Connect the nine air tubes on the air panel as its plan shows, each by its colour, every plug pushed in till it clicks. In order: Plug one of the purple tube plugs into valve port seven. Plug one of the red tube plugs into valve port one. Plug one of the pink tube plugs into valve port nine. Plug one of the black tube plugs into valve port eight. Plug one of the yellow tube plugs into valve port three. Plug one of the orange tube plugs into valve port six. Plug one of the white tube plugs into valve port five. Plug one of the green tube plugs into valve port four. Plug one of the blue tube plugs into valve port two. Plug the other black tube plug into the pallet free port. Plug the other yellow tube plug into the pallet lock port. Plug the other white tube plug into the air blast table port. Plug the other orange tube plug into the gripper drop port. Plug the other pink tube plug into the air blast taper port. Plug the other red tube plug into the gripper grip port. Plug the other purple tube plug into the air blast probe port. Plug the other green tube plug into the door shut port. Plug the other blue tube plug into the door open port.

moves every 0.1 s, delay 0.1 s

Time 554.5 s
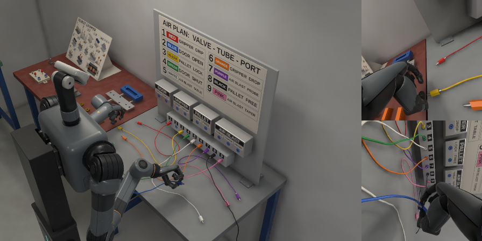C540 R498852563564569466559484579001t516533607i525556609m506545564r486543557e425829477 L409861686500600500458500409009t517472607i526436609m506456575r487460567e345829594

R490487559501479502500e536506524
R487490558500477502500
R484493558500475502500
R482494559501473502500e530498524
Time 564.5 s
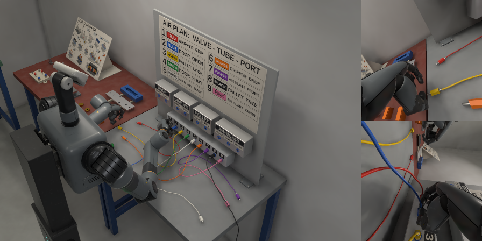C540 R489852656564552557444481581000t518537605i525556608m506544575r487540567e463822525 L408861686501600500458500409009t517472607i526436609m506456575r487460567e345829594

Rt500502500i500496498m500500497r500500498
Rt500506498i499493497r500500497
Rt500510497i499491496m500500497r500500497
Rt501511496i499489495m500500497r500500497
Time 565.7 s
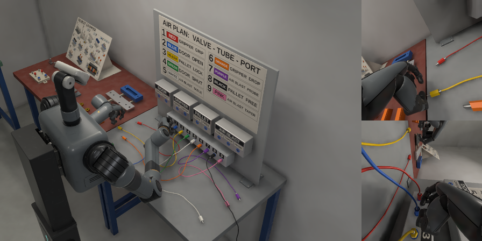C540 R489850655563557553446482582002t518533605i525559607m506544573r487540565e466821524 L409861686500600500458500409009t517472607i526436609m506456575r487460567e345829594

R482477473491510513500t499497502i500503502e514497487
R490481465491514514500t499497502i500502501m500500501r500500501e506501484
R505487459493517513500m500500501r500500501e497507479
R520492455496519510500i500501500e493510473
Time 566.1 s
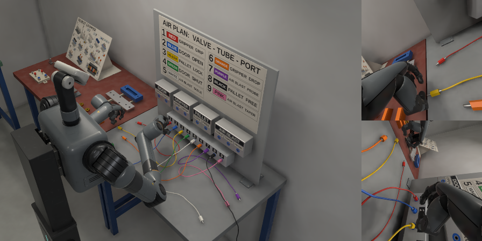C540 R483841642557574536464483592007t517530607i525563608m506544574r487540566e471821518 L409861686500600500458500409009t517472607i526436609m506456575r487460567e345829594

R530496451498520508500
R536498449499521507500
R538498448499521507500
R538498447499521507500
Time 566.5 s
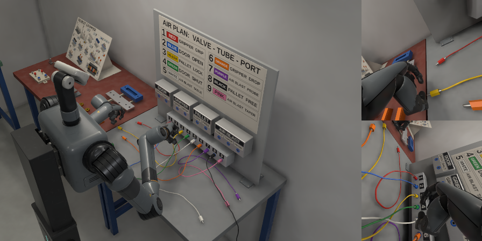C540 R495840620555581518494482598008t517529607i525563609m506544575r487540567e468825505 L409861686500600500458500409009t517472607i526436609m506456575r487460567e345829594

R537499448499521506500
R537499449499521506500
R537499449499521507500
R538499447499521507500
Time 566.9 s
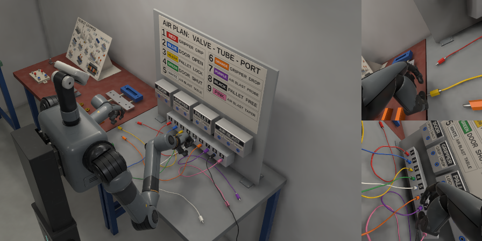C540 R510839598550587502525484595008t517529607i525563609m506544575r487540567e464827493 L409861686500600500458500409009t517472607i526436609m506456575r487460567e345829594

R538499447499521507500
R538499447499522507500
R537501448500522507500
R536505449501522506500
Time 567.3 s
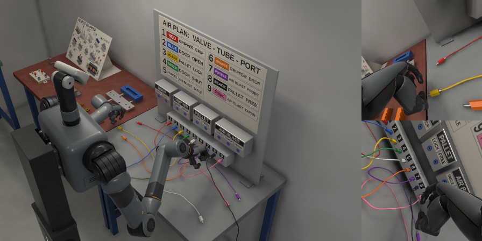C540 R526838575538592488555488583008t517529607i525563609m506544575r487540567e461827486 L409861686500600500458500409009t517472607i526436609m506456575r487460567e345829594

R534511451503522507500
R532517452506523507500
R531522452508525507500
R530524452508525507500e491502496
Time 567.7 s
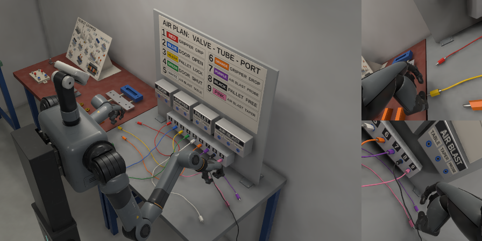C540 R539844554523596484580490559008t517529607i525563609m506544575r487540567e457827482 L409861686500600500458500409009t517472607i526436609m506456575r487460567e345829594

R530525453508525507500e494502498
R530525453509525507500e496502502
R528524456509524507500e498501504
R524521461508521506500
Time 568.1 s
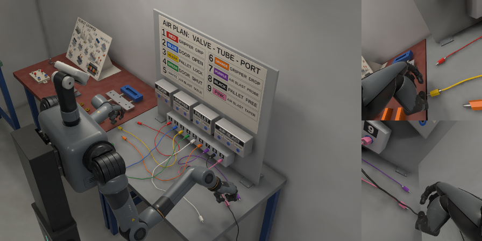C540 R552854533507599492597495524008t517529607i525563609m506544575r487540567e454828481 L409861686500600500458500409009t517472607i526436609m506456575r487460567e345829594

R519517468506517504500
R513511478503511503500
R507506489501506502500
R503502496
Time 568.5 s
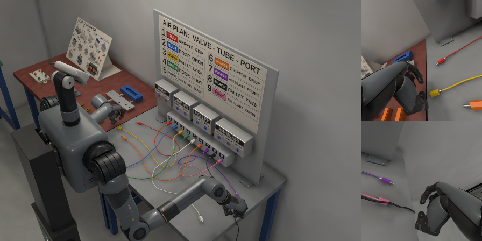C540 R559861521500600500600500502008t517529607i525563609m506544575r487540567e455828483 L409861686500600500458500409009t517472607i526436609m506456575r487460567e345829594

R500500499500501499500
hold
R500500500500500500500
R501503503499499500500t500501500i500499500
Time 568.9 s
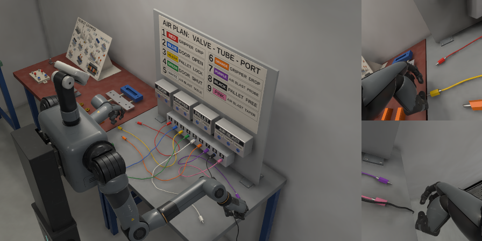C540 R559861521500600500600500501008t517529607i525563609m506544575r487540567e455828483 L409861686500600500458500409009t517472607i526436609m506456575r487460567e345829594

R501508507497499499500t501505499i500497499m500500499r500500499
R500514511496498499500t500502500i500499500m500500501r500499500
R500519515495497498500t500504499i500497499m500500499r500500499
R500521512495498498500t499499501i500501501m500500501r500500501
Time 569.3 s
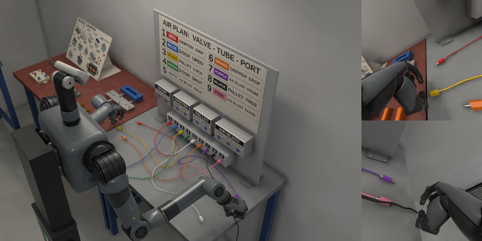C540 R560865524501600495600499503004t518532607i525562608m506544575r487540566e455828484 L409861686500600500458500409009t517472607i526436609m506456575r487460567e345829594

R500519507497499499500i500501501
R500514502
R500511500
R500507500t500499500
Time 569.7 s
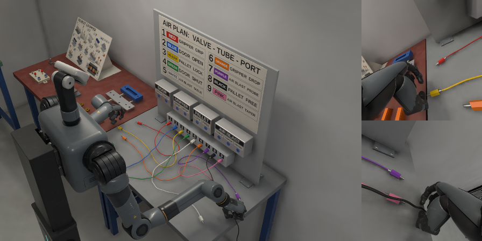C540 R560873527502600492600498505005t517531608i525562609m506544575r487540567e456829487 L409861686500600500458500409009t517472607i526436609m506456575r487460567e345829594

hold
hold
Rt501502500i500498500
Rt501504500i500496500
Ri499496500
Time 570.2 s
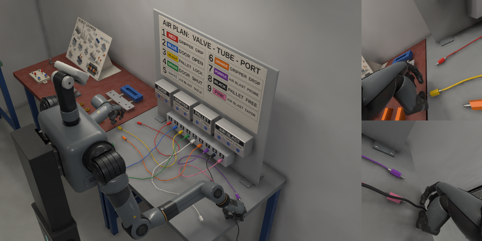C540 R560873527503600492600498505004t517532607i525561608m506544575r487540567e456829487 L409861686500600500458500409009t517472607i526436609m506456575r487460567e345829594

Rt500503501i500496501
Ri500496501
Rt500502501i500496501
R499503499t500503500i500495500
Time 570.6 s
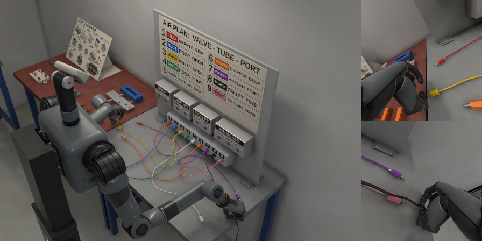C540 R560873527503600492600497505000t517536607i525555609m506544575r487540567e456829487 L409861686500600500458500409009t517472607i526436609m506456575r487460567e345829594

Rt500503500i500495500
Rt500503500i500495499
Rt500503500i500496499
Rt500504500i500496499
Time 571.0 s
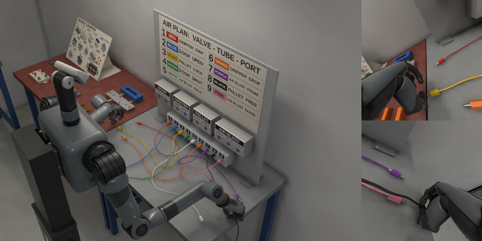C540 R560873527503600492600498505000t517539607i524550608m506544575r487540567e455829487 L409861686500600500458500409009t517472607i526436609m506456575r487460567e345829594

hold
hold
Rt500504500
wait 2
Rt501504500
hold
Ri500499500
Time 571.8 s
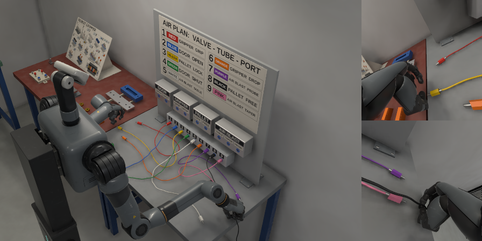C540 R560873527503600492600497505000t517540608i524550609m506544575r487540567e455829487 L409861686500600500458500409009t517472607i526436609m506456575r487460567e345829594

Rt501500499i500499499
Rt502507496i500492495m500500498r500500498
Rt503514491i499486489m500500497r500500497
Rt504519488i499482486m500500497r500500497
Rm500500497r500500497
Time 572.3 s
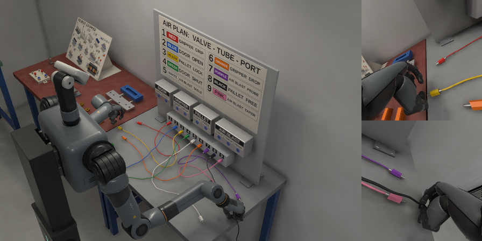C540 R560873527503600492600498505000t516542606i524549608m506544573r487540565e455829487 L409861686500600500458500409009t517472607i526436609m506456575r487460567e345829594

Rt505517490m500500497r500500497
Ri499485488m500500497r500500497
Rt506516491m500500497r500500497
Ri499485488m500500497r500500497
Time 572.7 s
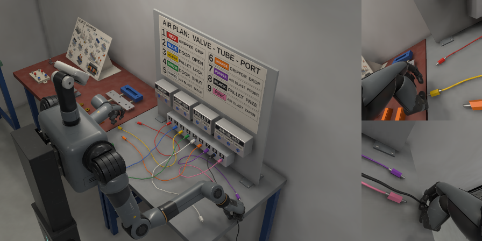C540 R560874527503600492600498505000t514544605i524547607m506544569r487540561e455829487 L409861686500600500458500409009t517472607i526436609m506456575r487460567e345829594

Rm500500497
R500500499t507514492i499487489m500500497r500501498
R499497500t507512494i499490492m500500497
R497492501500499500500m500501498r500501499
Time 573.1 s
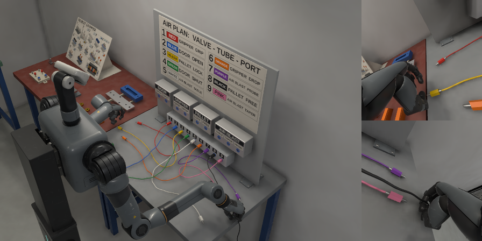C540 R560874527502600492600498505000t514549603i524542604m506544565r487541558e455829487 L409861686500600500458500409009t517472607i526436609m506456575r487460567e345829594

R495487503500498500500m500501498r500501499
R492481505500497500500t507512493i499489491r500501499
R490474508500496500500r500501499
R487469511500495500500
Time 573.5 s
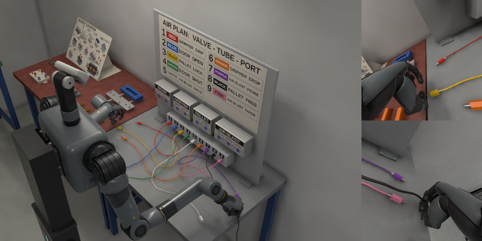C540 R557867529503600492600498508000t514550603i523541604m506545563r487542557e454829486 L409861686500600500458500409009t517472607i526436609m506456575r487460567e345829594

R485465514500495500500
R484463517500494500500e503499499
R484462518500493501500
R484462518500493501500
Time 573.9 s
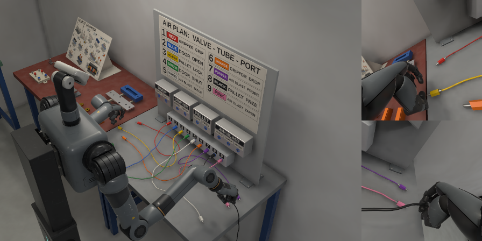C540 R550852535504600492599497517000t514551603i523541604m506545563r486543556e454829485 L409861686500600500458500409009t517472607i526436609m506456575r487460567e345829594

R483463518500493500500
R482465517500493500500t507511493
R483467516500493501500
R482468516500493501500
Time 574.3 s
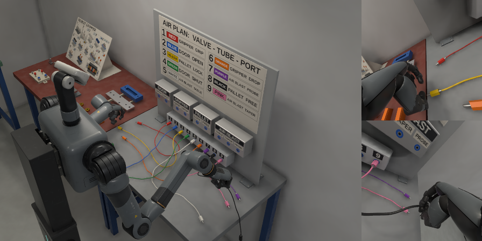C540 R542835544505600493596498528000t514551603i523540604m506545563r486543556e457829488 L409861686500600500458500409009t517472607i526436609m506456575r487460567e345829594

R482468517500493500500
R481469517500493500500
R481470517500494501500
R480477518500494501500
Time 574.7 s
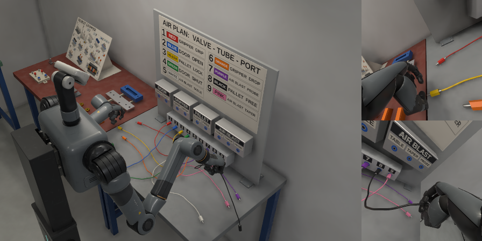C540 R535823550505600493593497537000t514551603i523540604m506545563r486543556e460828491 L409861686500600500458500409009t517472607i526436609m506456575r487460567e345829594

R480485518500494500500
R478493519500494500500
R477498520500494500500
R476502521500495501500
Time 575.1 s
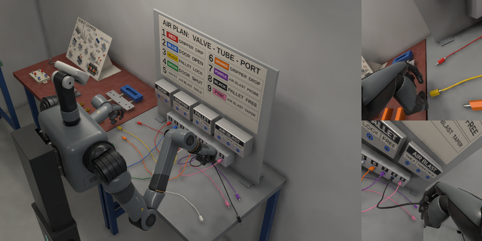C540 R525817558506600494589497545000t514551603i523540603m506545563r486543556e462828496 L409861686500600500458500409009t517472607i526436609m506456575r487460567e345829594

R476504521500495501500
R476508521500495500500
R476514521500495500500e492503497
R475520521500495500500
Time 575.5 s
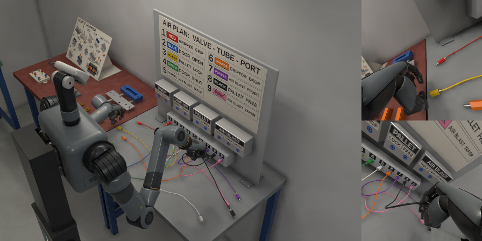C540 R515820568506600494586498551000t514551603i523540603m506545563r486543556e459829498 L409861686500600500458500409009t517472607i526436609m506456575r487460567e345829594

R475523520500495500500
R476524520500496500500
R477524520501496500500
R477527519501496501500
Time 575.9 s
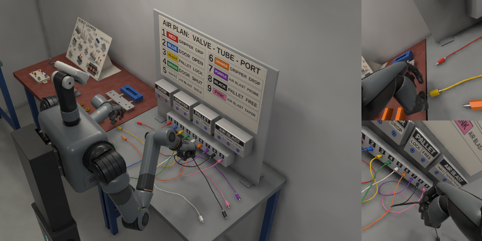C540 R504830577507600494582498557000t514551603i523540603m506545563r486543556e454830496 L409861686500600500458500409009t517472607i526436609m506456575r487460567e345829594

R479529516500497501500
R481532513500498500500
R483535511
R484535509501498500500
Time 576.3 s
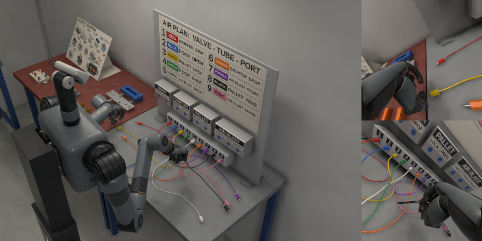C540 R496844583507600494580498560000t514551603i523540603m506545563r486543556e448831494 L409861686500600500458500409009t517472607i526436609m506456575r487460567e345829594

R485534509
R486534509500499500500
R486532508500499500500e496500496
R490524506
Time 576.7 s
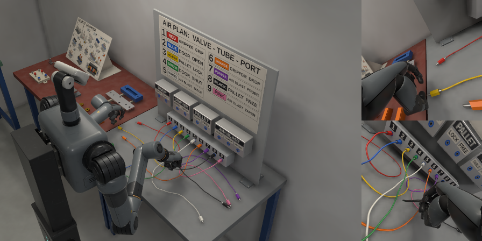C540 R489859587507600494579498562000t514551603i523540603m506545563r486543556e444832491 L409861686500600500458500409009t517472607i526436609m506456575r487460567e345829594

R494515503
R497507502
hold
hold
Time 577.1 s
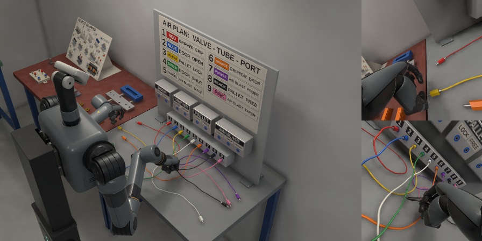C540 R487865589507600494578498562000t514551603i523540603m506545563r486543556e443832491 L409861686500600500458500409009t517472607i526436609m506456575r487460567e345829594

R500499500
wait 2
R498500500500499500500
R494500501
R489501503500498500500
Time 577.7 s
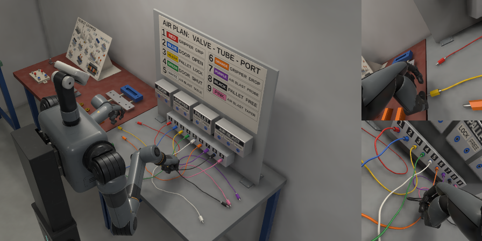C540 R486864589507600495578498563000t514551603i523540603m506545563r486543556e443832490 L409861686500600500458500409009t517472607i526436609m506456575r487460567e345829594

R484501505500498500500e504500499
R480501506500498500500e510499498
R478501506500497500500e505499500
R479502506500497500500e498500501
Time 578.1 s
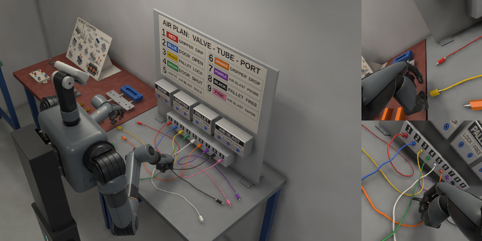C540 R477865591507600495575498566000t514551603i523540603m506545563r486543556e444832490 L409861686500600500458500409009t517472607i526436609m506456575r487460567e345829594

R481502505500498500500
R486501504500498501500
R492500502
R497500501
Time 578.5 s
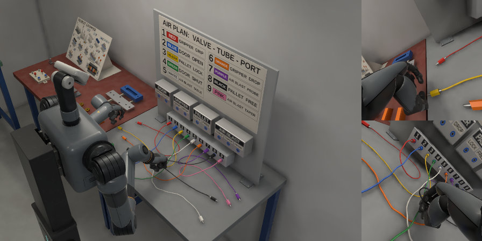C540 R471865593507600495573498568000t514551603i523540603m506545563r486543556e443832491 L409861686500600500458500409009t517472607i526436609m506456575r487460567e345829594

hold
R500500500
hold
Ri499492492
Rt505503497i500499497m500499503r500499502
R500500500t500488504i501514504m500498507r500498506
Rt501479505i502520505m500501508r500499506
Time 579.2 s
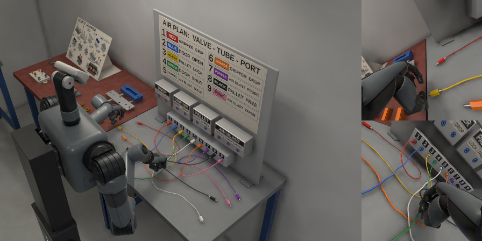C540 R471866593507600495574498568000t514551603i523540603m506545564r487542557e443832491 L409861686500600500458500409009t517472607i526436609m506456575r487460567e345829594

Rt503478505i502522506m500500509r500499506
Rr500499505
Rt503492500
Rr500500502
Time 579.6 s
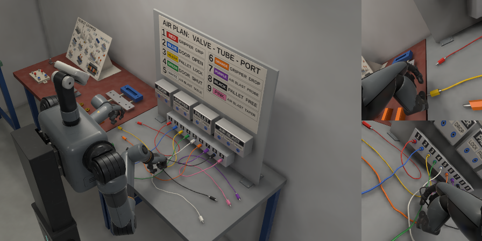C540 R471866593507600495573498568007t516530608i525563609m506544574r487540565e443832491 L409861686500600500458500409009t517472607i526436609m506456575r487460567e345829594

Ri500501500
hold
hold
R500499500
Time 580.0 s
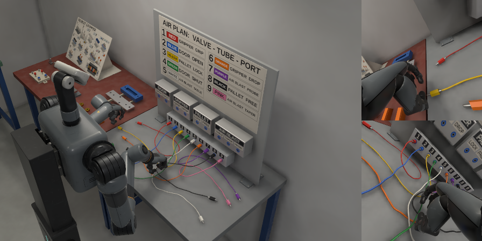C540 R471866593507600495573498568011t518527607i526565609m506544575r487540567e443832491 L409861686500600500458500409009t517472607i526436609m506456575r487460567e345829594

R500497500
R500489499
R502481498
R507471494
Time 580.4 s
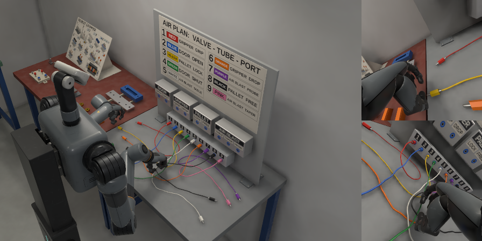C540 R471864593507600495573498568011t518527607i526565609m506544575r487540567e443832491 L409861686500600500458500409009t517472607i526436609m506456575r487460567e345829594

R513467488
R525474481
R536486476500501501500
R544499472501501501500e513495477
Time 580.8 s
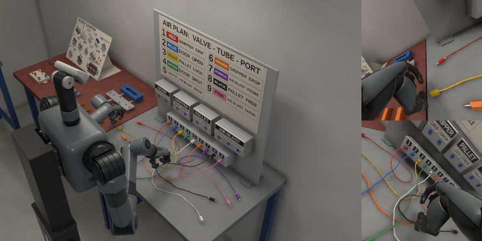C540 R477851588507600495573498568011t518527607i526565609m506544575r487540567e445832490 L409861686500600500458500409009t517472607i526436609m506456575r487460567e345829594

R549507470501501501500e513493473
R551510470501501501500e512492475
R550510470502502501500e511492478
R549510470501502501500
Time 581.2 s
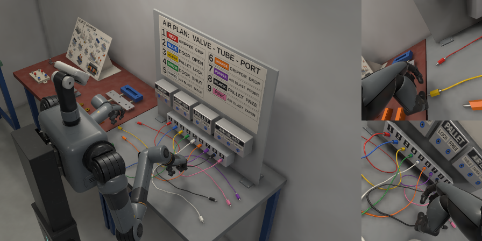C540 R498853576504600497574499567011t518527607i526565609m506544575r487540567e450829480 L409861686500600500458500409009t517472607i526436609m506456575r487460567e345829594

R549509471501501501500
R549510471501501501500
R550510471501502502500
R549509471
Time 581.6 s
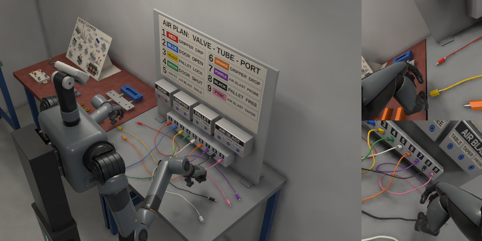C540 R519857563502600498576500565011t518527607i526565609m506544575r487540567e455825472 L409861686500600500458500409009t517472607i526436609m506456575r487460567e345829594

R545508473502501501500
R533506480
R520504488501501500500
R509502495
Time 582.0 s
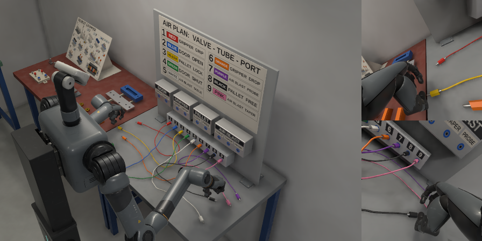C540 R537860552500600500577500564011t518527607i526565609m506544575r487540567e461821468 L409861686500600500458500409009t517472607i526436609m506456575r487460567e345829594

R502500499
hold
hold
R498504500500497500500t500498501i500502500
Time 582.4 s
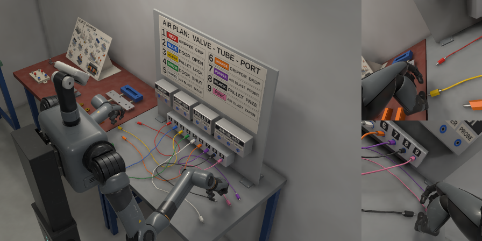C540 R540861551500600500577500564011t518527607i526565609m506544575r487540567e462821468 L409861686500600500458500409009t517472607i526436609m506456575r487460567e345829594

R496509501500493500500
R494515502500488500500t500499500
R493519503500485500500
R494519502500488500500
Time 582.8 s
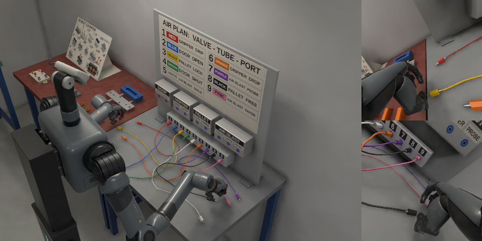C540 R538865551500600500570500571013t518525608i526567609m506544575r487540567e463820467 L409861686500600500458500409009t517472607i526436609m506456575r487460567e345829594

R496516501500494500500
R498514500500498500500
R499512501
R500509500
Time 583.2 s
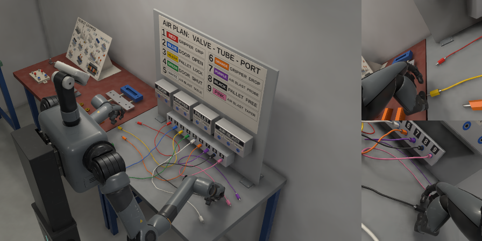C540 R536872552500600500561500579013t518526608i526567609m506544575r487540567e463819466 L409861686500600500458500409009t517472607i526436609m506456575r487460567e345829594

R500505500
R500503500
hold
hold
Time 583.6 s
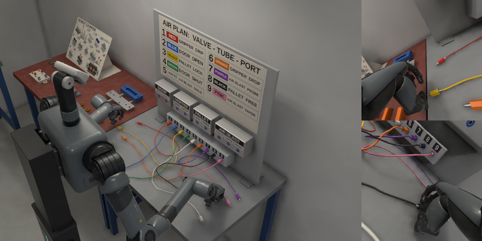C540 R536874552500600500561500579013t518526607i526567609m506544575r487540567e463820467 L409861686500600500458500409009t517472607i526436609m506456575r487460567e345829594

Rt500505500i500495500
hold
hold
Ri500496501
Ri500496501
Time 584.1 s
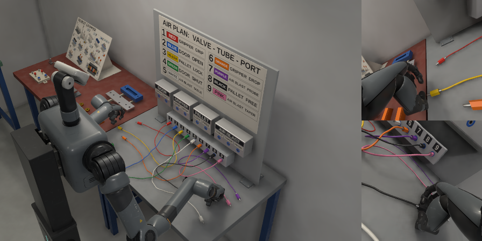C540 R537874552500600500561500579007t518530607i525562608m506544575r487540567e463820467 L409861686500600500458500409009t517472607i526436609m506456575r487460567e345829594

Rt500501501i500496501
Rt500498500i500499500
Rt500501499i500498498m500500498r500500499
Rt500503499i500497498m500500497r500500497
